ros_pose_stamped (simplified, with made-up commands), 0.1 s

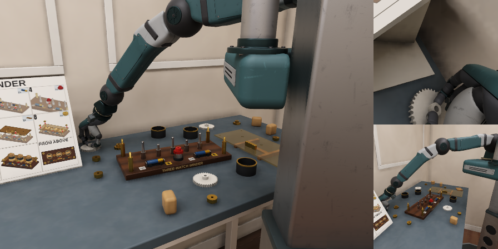R 410 642 4, 0 0 -100, 50 87 0, 4, tips 18 32 106, 18 60 108, 6 43 67. Base. Camera -489 266 385, 95 3 -31, 3 -100 1
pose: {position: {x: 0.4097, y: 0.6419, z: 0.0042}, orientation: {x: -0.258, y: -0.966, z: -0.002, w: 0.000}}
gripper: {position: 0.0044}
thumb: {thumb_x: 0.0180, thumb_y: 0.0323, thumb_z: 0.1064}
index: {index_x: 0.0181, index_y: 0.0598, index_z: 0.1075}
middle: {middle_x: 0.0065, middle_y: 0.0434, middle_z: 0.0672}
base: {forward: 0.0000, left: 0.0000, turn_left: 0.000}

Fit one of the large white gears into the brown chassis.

pose: {position: {x: 0.4097, y: 0.6421, z: 0.0189}, orientation: {x: -0.258, y: -0.966, z: -0.001, w: 0.000}}
gripper: {position: 0.0000}
thumb: {thumb_x: 0.0186, thumb_y: 0.0365, thumb_z: 0.1041}
index: {index_x: 0.0192, index_y: 0.0541, index_z: 0.1050}
middle: {middle_x: 0.0065, middle_y: 0.0434, middle_z: 0.0642}
base: {forward: -0.0002, left: 0.0000, turn_left: -0.001}
